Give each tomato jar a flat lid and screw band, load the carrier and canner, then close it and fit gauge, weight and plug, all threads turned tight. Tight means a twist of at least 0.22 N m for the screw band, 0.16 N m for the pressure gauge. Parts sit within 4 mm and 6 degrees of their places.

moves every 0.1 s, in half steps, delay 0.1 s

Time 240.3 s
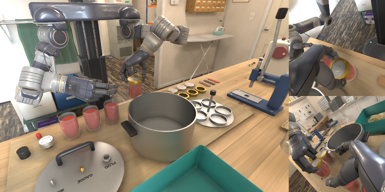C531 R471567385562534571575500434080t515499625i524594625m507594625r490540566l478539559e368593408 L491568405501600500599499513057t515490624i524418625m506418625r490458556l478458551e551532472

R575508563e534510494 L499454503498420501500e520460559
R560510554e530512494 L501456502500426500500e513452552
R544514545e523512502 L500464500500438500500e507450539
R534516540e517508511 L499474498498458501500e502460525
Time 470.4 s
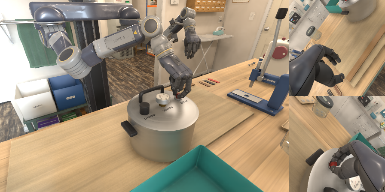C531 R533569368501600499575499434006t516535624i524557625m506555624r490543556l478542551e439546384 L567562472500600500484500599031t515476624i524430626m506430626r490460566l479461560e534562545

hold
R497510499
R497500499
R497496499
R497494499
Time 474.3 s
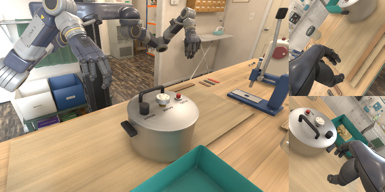C531 R465553361500600500576500435059t515510625i524584626m506584625r490540566l478539559e386552371 L567562472500600500484500599031t515476624i524430626m506430626r490460566l479461560e534562545

R498498501
hold
hold
hold
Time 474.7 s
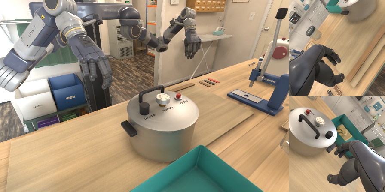C531 R466553361499600500576500435059t515510625i524584626m506584625r490540566l478539559e386552371 L567562472500600500484500599031t515476624i524430626m506430626r490460566l479461560e534562546

hold
hold
hold
hold
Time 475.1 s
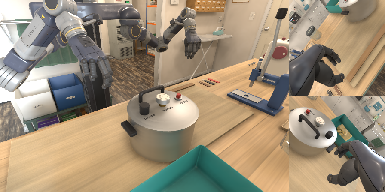C531 R466553361499600500576500435059t515510625i524584626m506584625r490540566l478539559e386552371 L567562472500600500484500599031t515476624i524430626m506430626r490460566l479461560e534562546

done
